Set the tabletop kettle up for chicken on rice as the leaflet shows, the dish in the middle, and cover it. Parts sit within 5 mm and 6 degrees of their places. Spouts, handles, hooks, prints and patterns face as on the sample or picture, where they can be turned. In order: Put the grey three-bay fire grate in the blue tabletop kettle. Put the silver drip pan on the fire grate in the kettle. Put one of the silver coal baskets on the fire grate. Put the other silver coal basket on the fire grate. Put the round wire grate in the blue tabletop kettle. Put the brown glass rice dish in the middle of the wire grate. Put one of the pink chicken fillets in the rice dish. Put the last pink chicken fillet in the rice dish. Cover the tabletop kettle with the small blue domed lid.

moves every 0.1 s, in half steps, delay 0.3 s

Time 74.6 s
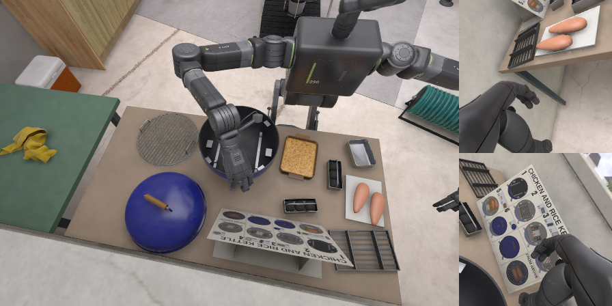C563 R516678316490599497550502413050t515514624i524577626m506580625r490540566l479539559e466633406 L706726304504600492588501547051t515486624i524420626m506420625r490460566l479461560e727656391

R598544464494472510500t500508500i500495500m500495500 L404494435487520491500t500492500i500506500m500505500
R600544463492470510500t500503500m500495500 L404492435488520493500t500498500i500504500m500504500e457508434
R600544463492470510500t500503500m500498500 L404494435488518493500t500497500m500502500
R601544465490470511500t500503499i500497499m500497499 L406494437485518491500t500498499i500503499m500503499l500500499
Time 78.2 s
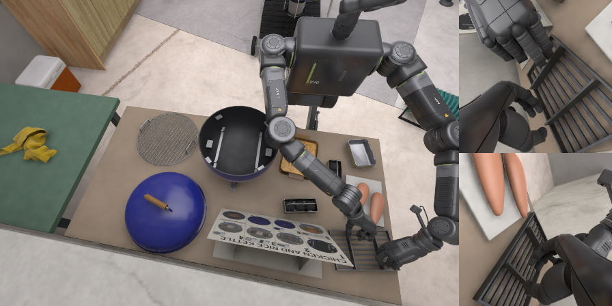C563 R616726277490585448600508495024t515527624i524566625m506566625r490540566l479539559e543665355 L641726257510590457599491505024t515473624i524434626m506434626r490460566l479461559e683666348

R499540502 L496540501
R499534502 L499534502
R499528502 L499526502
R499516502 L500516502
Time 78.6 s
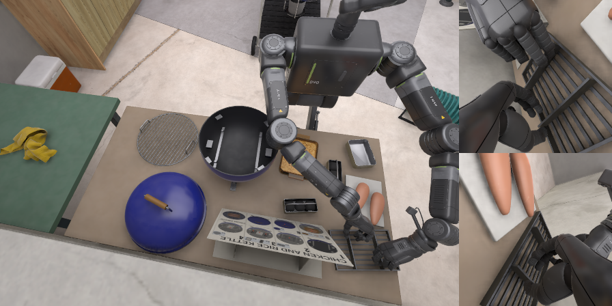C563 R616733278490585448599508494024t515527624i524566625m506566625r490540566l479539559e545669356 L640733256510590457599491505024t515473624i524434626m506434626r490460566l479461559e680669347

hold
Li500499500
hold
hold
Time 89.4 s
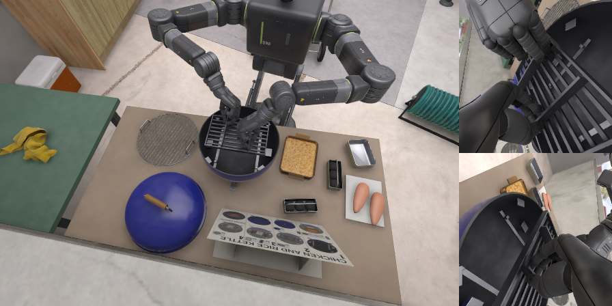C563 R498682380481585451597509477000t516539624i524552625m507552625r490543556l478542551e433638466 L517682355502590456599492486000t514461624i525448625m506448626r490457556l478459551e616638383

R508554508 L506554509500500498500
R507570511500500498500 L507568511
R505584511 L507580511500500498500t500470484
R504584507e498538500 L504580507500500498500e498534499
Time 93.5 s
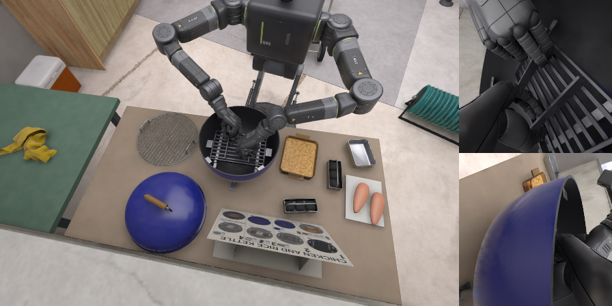C563 R499713381483585451597507478021t515528624i524564625m507564626r490540562l478540556e433653465 L518713357503590456599490486021t515472624i524436625m506436626r490459562l478460556e616653383

hold
Rl500500501 Li500499501r500500502l501500501
Ll501500501
R500494500 L500496502
R500486500 L502486501i501499501
R500474502l501500500 L500474502i501500500
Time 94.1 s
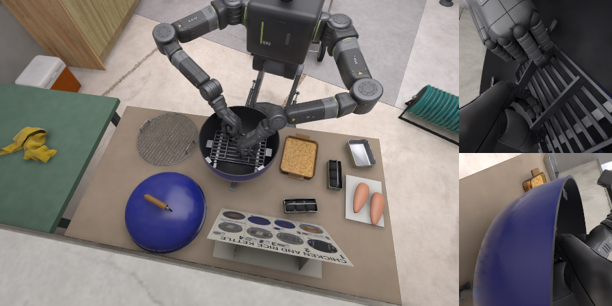C563 R499713381483585451597507478021t515529624i524564625m506565626r490540566l478539559e433653465 L518713357503590456599490486022t515471624i523434626m506435626r490459566l479461559e616653383

R500462502 L500462502i500502499
R500446502 L500448502i500502499
R500430502e499460502 L500428500e504458501
R500416502 L500414500
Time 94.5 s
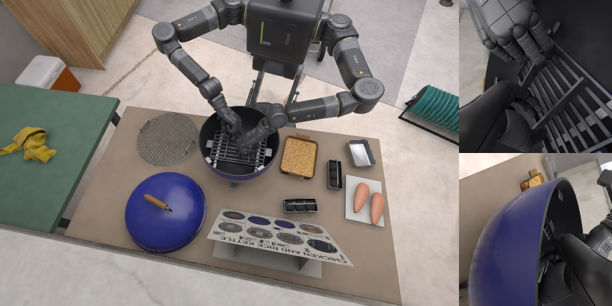C563 R498707381483585451597507478021t515529624i524564625m506565626r490540566l479539559e433651465 L518707357503590456599490486021t515471624i524434625m506435626r490459566l479461559e616651383

R500412502 L502410501
R502422501 L502422501
R502436501 L500436502
R502460501 L500462502
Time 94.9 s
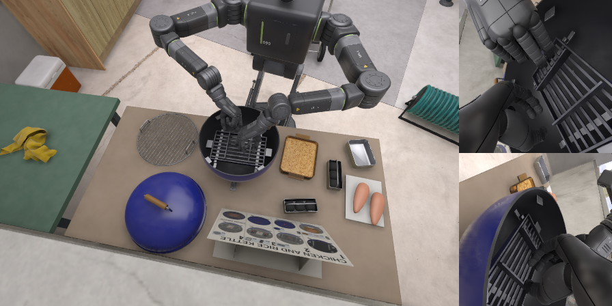C563 R498691381483585450597507478021t515529624i524564625m506565626r490540566l479539559e433643466 L518691357503590456599490486021t515471624i524435625m506435626r490459566l479461559e617642383

L500482502
R500496500
hold
hold
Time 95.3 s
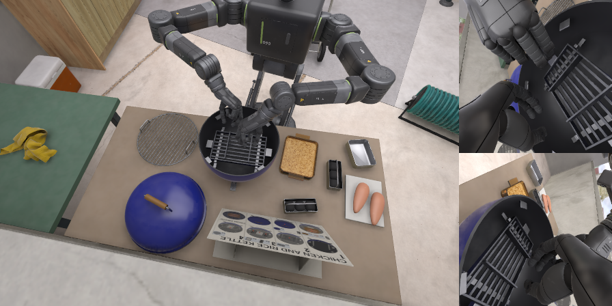C563 R499684381483585451597507478021t515529624i524564625m506565626r490540566l479539559e433640467 L518684357503590456599490486021t515471624i524435625m506435626r490459566l479461559e617639383

hold
Lt500507502i501490501m500496500r500501501
Lt498528502i500474500m500482501r499499514l500501507
Lt498545495i500449490m499460496r497476541l499494529
Lt500553482i498447481m498448487r495436545l494461545
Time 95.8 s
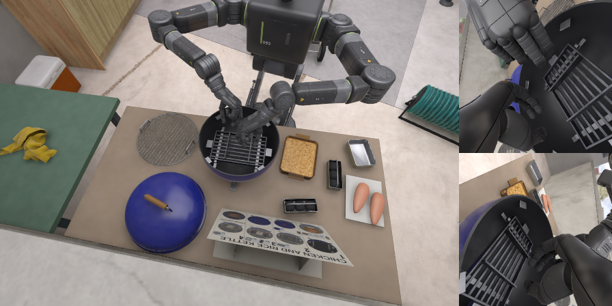C563 R498684381483585451597507478021t515529624i524564625m506565626r490540566l479539559e433640467 L518684357503590456599490486030t515476626i524429626m506433626r490460567l479461559e617639383

Lt500539481i497464483m498456484r498413520l491421522
Lt500521487i497484489l491423495
Lt501507494m499488492l495453478
Lt501502496m500495496r501491495l499485486
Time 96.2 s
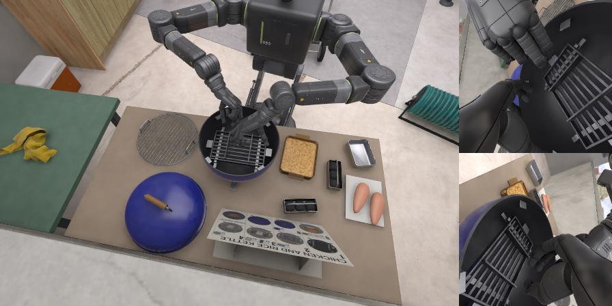C563 R498684381483585451597507478021t515529624i524564625m506565626r490540566l479539559e433640467 L518684357503590456599490486096t514532611i522373609m504377613r486387613l472404604e617639383

R499500502500502500500 L504500501t501497503i500502503m500503503r501501502l503504504
R489496507502506500500 L519500503502498500500t500490508i500508508m500510509r500508508l503511511
R478492512506512499500 L542498504504498501500t500489509i500512510m500512510r500512510l502512511
R462488520509522496500 L570498508506496501500t500489507i500515510m500513509r500513509l500510508e569498512
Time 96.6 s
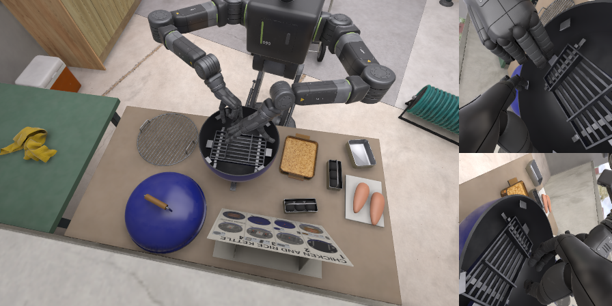C563 R498684381483585451597507477021t515529624i524564625m506565626r490540566l479539559e433640467 L518684357503590456599490486096t515536607i521371608m504371609r487370605l470378588e617639383

R450486525511530495500e484482537 L593498510509496502500t500493504i500514509m500512508r500513508l500505503e587500520
R441484527511534495500 L606498513511496502500t500495502i500507504m500506503r500506503l500503502e597502528
R437482528511536493500 L612498512513496501500t500496502i500506503m500505502r500505503
R437484528512536491500 L614500511512494499500t500495503i500503501m500502501
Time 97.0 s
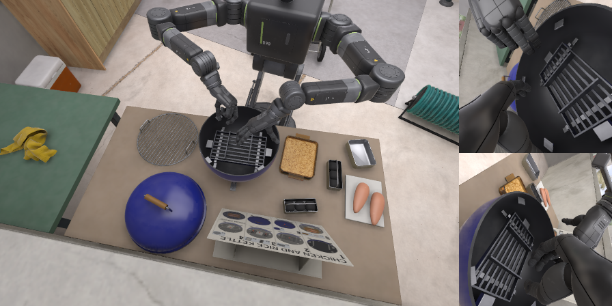C563 R491683385478588458593506465021t515529624i524564625m506565626r490540566l479539559e430638472 L531684358504591459599491488096t515523617i521386620m504387622r488386617l472392600e629639386

R437482528512536491500 L612500512512494499500t500497502i500503502
R435482528512536491500 L614500513513496501500t500493501i500508502m500504501
R435484528510538489500 L614500511513496501500t500498501i501500500m500501500
R433484529510538489500 L614500511513496501500t500494502i500502500m500502500
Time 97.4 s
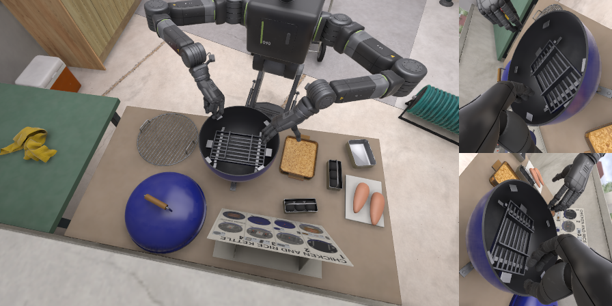C563 R478679390475593472582505443021t515529624i524564625m506565626r490540566l479539559e427636481 L554684360504594467599492491096t515517621i521392623m504391624r488390620l472393600e649641394

R433484529510536489500e490494544 L612500512512494499500t500501501i500495499m500498500
R433482529507536488500e491496546 L614502511511494502500
R433482529507536488500e495498547 L612508510511494502500
R433484529507536488500e494498545 L608526511513496501500
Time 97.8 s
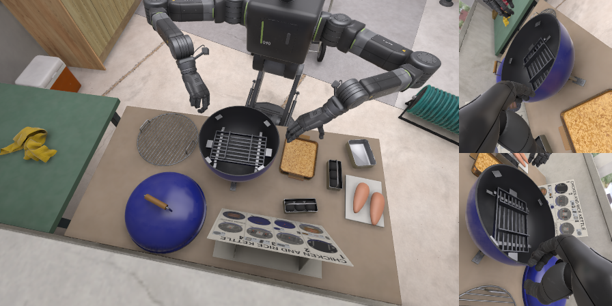C563 R464676396476596485565504424021t515529624i524564625m506565626r490540566l479539559e425636490 L577684363504597475600494493096t515512622i521394624m504393624r488391620l472393600e666644407

R433484529505536486500e495502540 L603540510513496501500
R433486529505536486500 L601554508513496501500
R433486529505536486500 L599556509513494501500
R433484529503536487500 L597558509513494501500
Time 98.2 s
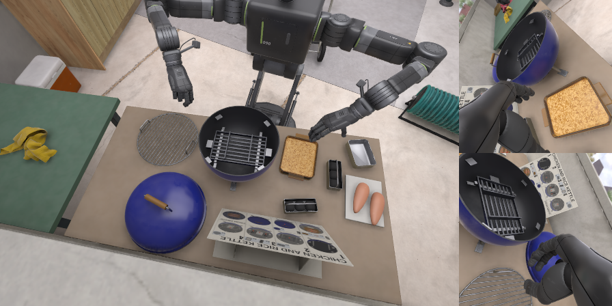C563 R449672403484599495541502409021t515529624i524564625m506565626r490540566l479539559e423636499 L601690366503599484600497497096t515515622i521392623m504391624r488391620l472393600e678646421

R433484529501536485500 L597558509511496502500
R435486528501534487500 L597558509511496502500
R441486527501532487500 L599556509511494502500
R453488520500526490500 L597558509511494502500e512504526
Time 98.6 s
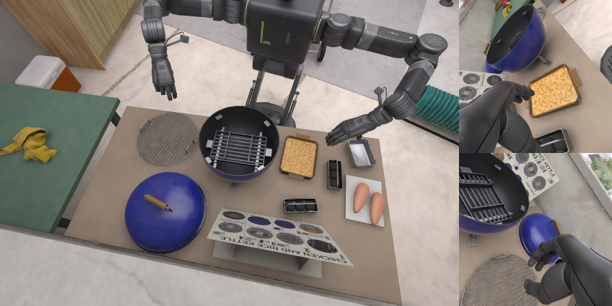C563 R438669408492600499520501402021t515529624i524564625m506565626r490540566l479539559e423637507 L619700368502600491600498500096t515515622i521392623m504391624r488391620l472393600e684647433

R468492514501518494500 L596556507511496502500e509506518
R483498508 L592556506511496502500e504504509
R494498501500502500500 L582552507511496502500e500502500
L555550507
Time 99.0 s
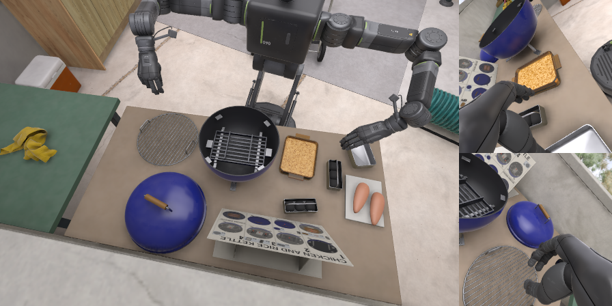C563 R428667413500600501501501400021t515529624i524564625m506565626r490540566l479539559e423639512 L641713370500600500600500503096t515515622i521392623m504391624r488391620l472393600e686648439

R500502500 L528542504
L508524500
hold
hold
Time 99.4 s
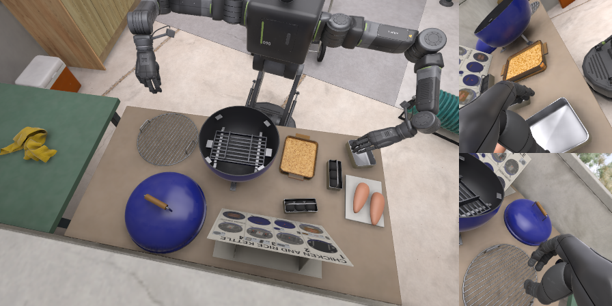C563 R428667413500600501500501400021t515529624i524564625m506565626r490540566l479539559e423639512 L651722371499600504600500505096t515515622i521392623m504391624r488391620l472393600e686648438

L500500500
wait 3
R498502499 L498502499
hold
hold
R500502500
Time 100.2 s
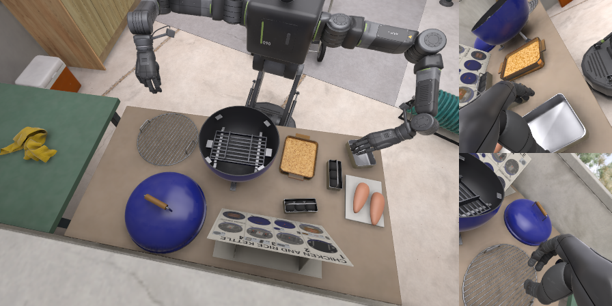C563 R427667413500600501501501400021t515529624i524564625m506565626r490540566l479539559e423639512 L651722371500600503600500505096t515515622i521392623m504391624r488391620l472393600e685648438

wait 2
L500516500502500500500
L500532500
L500542500
L500540500
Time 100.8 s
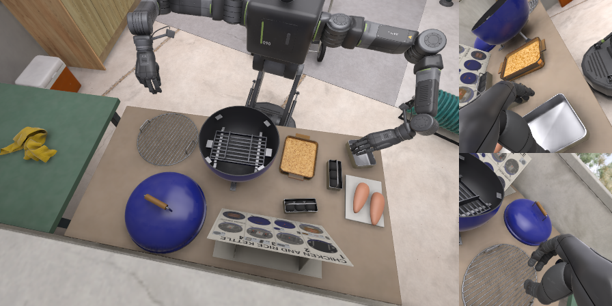C563 R427667413500600501501501400021t515529624i524564625m506565626r490540566l479539559e423639512 L651723371500600504600500505096t515515622i521392623m504391624r488391620l472393600e685648437

L500534502
L498524500
L500514500
hold
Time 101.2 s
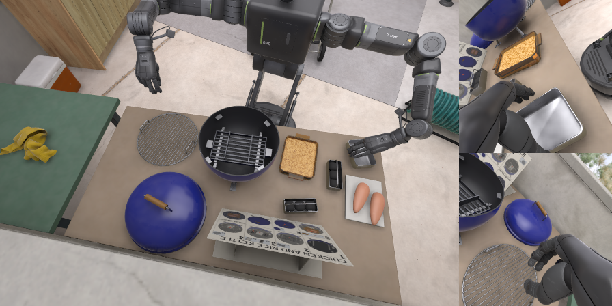C563 R427667413500600501501501400021t515529624i524564625m506565626r490540566l479539559e423639512 L651732371500600505600500505096t515515622i521392623m504391624r488391620l472393600e684649434

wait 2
Lt500494502i500507502m500506501r500505501l500504503
Lt500489502i500513502m500512501r500511501l500508505
Lt500489502m500512501r500511501l500509505
Li500501500m500505500l501507504
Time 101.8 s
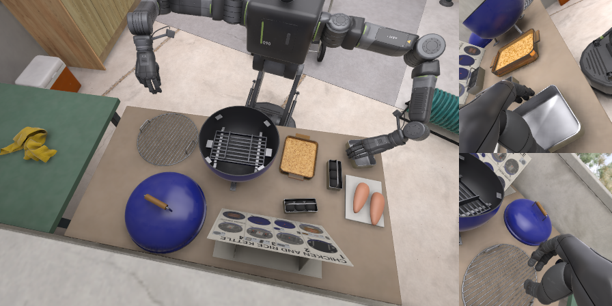C563 R427667413500600501501501400021t515529624i524564625m506565626r490540566l479539559e423639512 L651733371500600504600500505096t515514622i521392623m504391624r488391620l472393600e684649433

Lt500504499i500502501m499500500r500506500
Lt500495501i500507501m500502500r500502501l500503502
Lt500485503i500512502m500505501r500503501l500502501
Lt500481503i500512501m500506500r500504501
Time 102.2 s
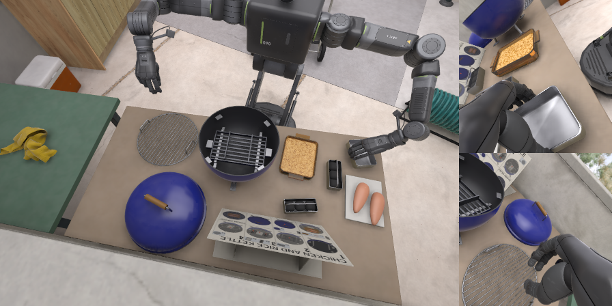C563 R427667413500600501501501400021t515529624i524564625m506565626r490540566l479539559e423639512 L651733371500600504600500505091t515507624i521400625m504401625r488401621l472403606e684649433

Lt500479504i500516501m500510500r500503500l500501500
Lt500477504i499517500l500505502
Lr500503500
Li500514500m500507500
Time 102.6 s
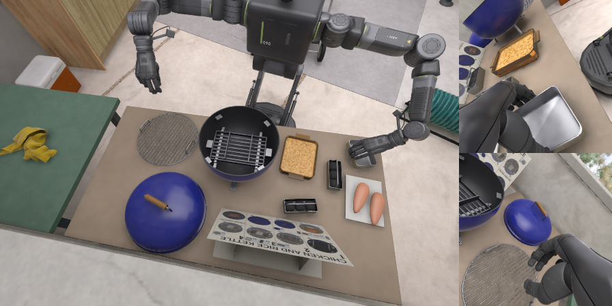C563 R427667413500600501501501400021t515529624i524564625m506565626r490540566l479539559e423639512 L651733371500600504600500505089t515508624i521404626m504404625r488403622l472406607e684649433

hold
L500500500
L500492500
L500482500
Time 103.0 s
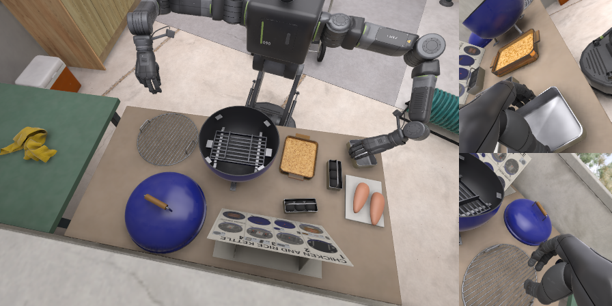C563 R427667413500600501501501400021t515529624i524564625m506565626r490540566l479539559e423639512 L651733371500600504600499505090t515510624i521405625m504405625r487404622l472410609e684649433

L498474500
L498472500
L498480500
L500492500
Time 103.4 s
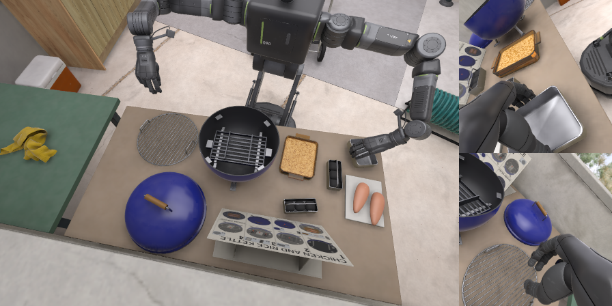C563 R427667413500600501501501400021t515529624i524564625m506565626r490540566l479539559e423639512 L651729371500600504600500505090t515509624i521405625m504404626r487404622l472410609e684649435

hold
hold
hold
hold
hold
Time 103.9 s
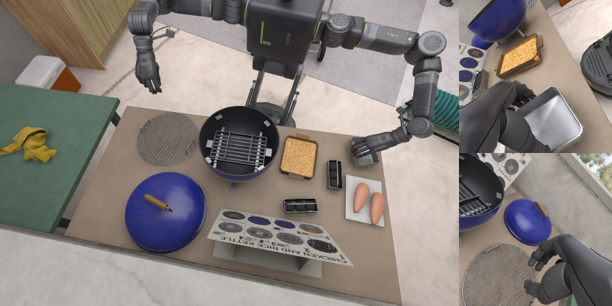C563 R427667413500600501501501400021t515529624i524564625m506565626r490540566l479539559e423639512 L651728371500600504600500505090t515509624i521405625m504404626r487404622l472410609e685649435

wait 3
L496482499
L490462500
L467442500500502500500
L440432500
L418428500500504500500
L409428500500504500500
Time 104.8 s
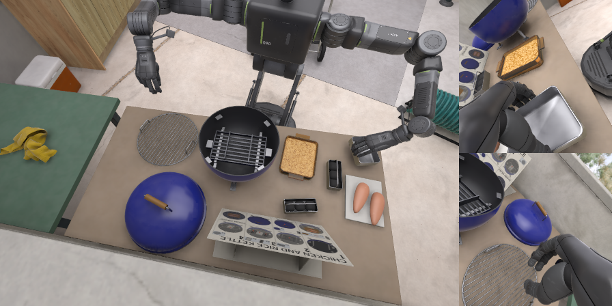C563 R427667413500600501501501400021t515529624i524564625m506565626r490540566l479539559e423639512 L650723371500600504600500505090t515509624i521405625m504404626r487404622l472410609e685648437

L403428499500506500500
L403430499t500477504i499515501
L403430501500504500500
L402430502498506500500
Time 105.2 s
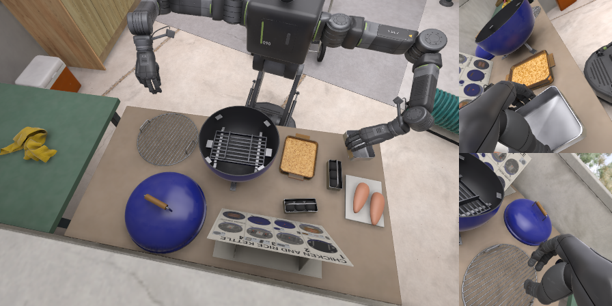C563 R427667413500600501501501400021t515529624i524564625m506565626r490540566l479539559e423639512 L633708371500600504600500502090t515509624i521405625m504404626r487404622l472410609e684648435

L403430501
L403430499500504500500e472490443
L403430499500504500500e464484437
L401430500500506500500e457476434
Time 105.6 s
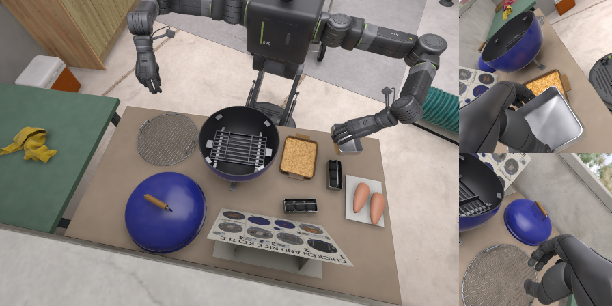C563 R427667413500600501501501400021t515529624i524564625m506565626r490540566l479539559e423639512 L611692371501600503600499498090t515510624i521405625m504404626r487404622l472410609e681647426

L399436500500506500500
L397442501500504500500
R500500500 L393452500498504500500
L389460500498504500500
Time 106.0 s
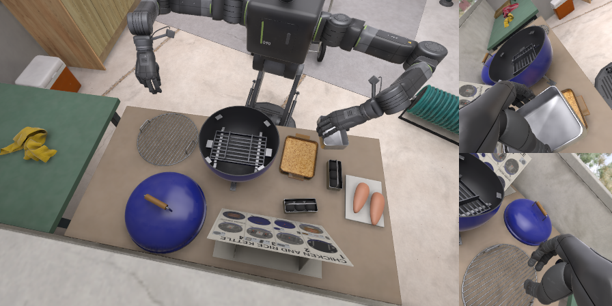C563 R427667413500600501501501400021t515529624i524564625m506565626r490540566l479539559e423639512 L594680370502600503600499495090t515510624i521405625m504404626r487404622l472410609e672643413

L385472499498506500500
L383482500e415476440
Re500494502 L381494500500504500500e411476446
L381504500498504500500e406482451
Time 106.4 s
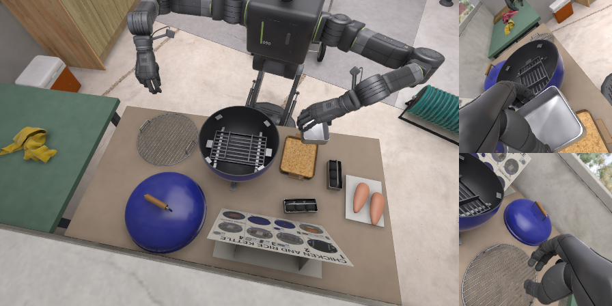C563 R427667413500600501501501400021t515529624i524564625m506565626r490540566l479539559e423639512 L569670370502600503600498491090t515510624i521405625m504404626r487404622l472410609e658639400

L383516502498506500500e405492457
L389530500498506500500t499476504i500516501e402502462
L393542500e406508470
L397554501498504500500e407514475
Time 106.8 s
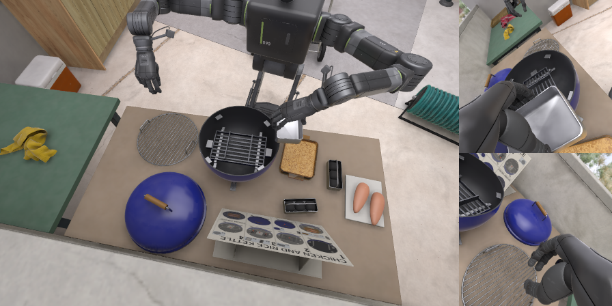C563 R427667413500600500501500400021t515529624i524564625m506565626r490540566l479539559e423638512 L547670370503600503599498488090t515510624i521405625m504404626r487404622l472410609e638635389

L403564501498506500500e411524481
L408572502498506500500e410530485
L418576502500504500500e420538491
L430574501498504500500t499477504e429536497
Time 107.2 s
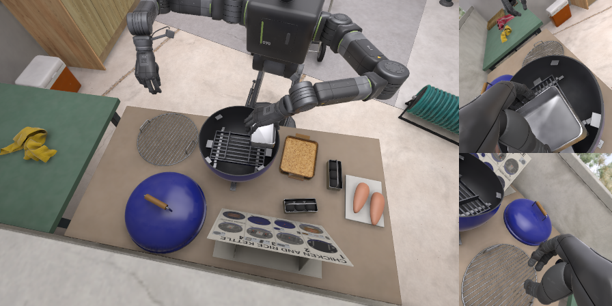C563 R427667413500600501501501400021t515529624i524564625m506565626r490540566l479539559e423638512 L525679370503600502599497485090t515510624i521405625m504404626r487404622l472410609e619638384

L454564499e452532499
L479548499e475524500
L496528501e494516499
L502508501e502504500
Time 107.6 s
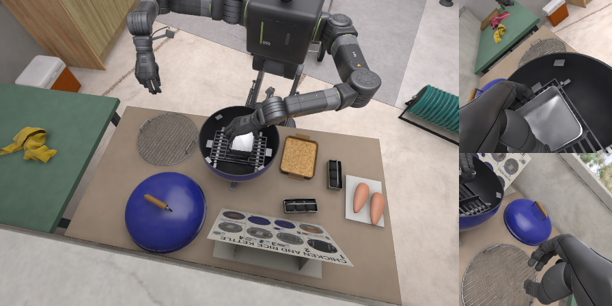C563 R427667413500600500501500400021t515529624i524564625m506565626r490540566l479539559e423638512 L508696370504600502598497481090t514510624i521405625m504404626r487404622l472410609e604645382

hold
hold
hold
hold
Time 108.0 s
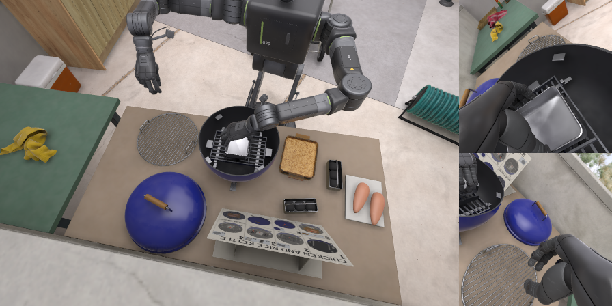C563 R427667413500600501501501400021t515529624i524564625m506565626r490540566l479539559e423638512 L507699370504600501598497482090t514510624i521405625m504404626r487404622l472410609e604647382

Lt501477504
L504498501
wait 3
L500510502
L500520502
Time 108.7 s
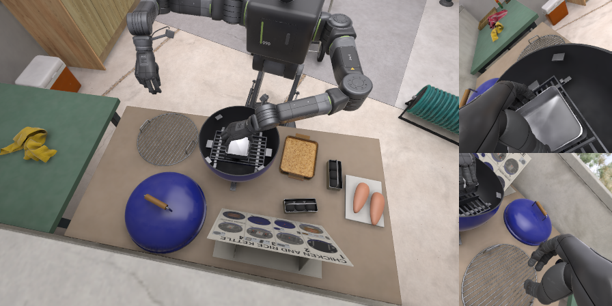C563 R427667413500600501501501400021t515529624i524564625m506565626r490540566l479539559e423638512 L508699370503600501598497482090t515510624i521405625m504405626r487404622l472410609e604647382

L500524502
L502522500
L502522501
L502522501
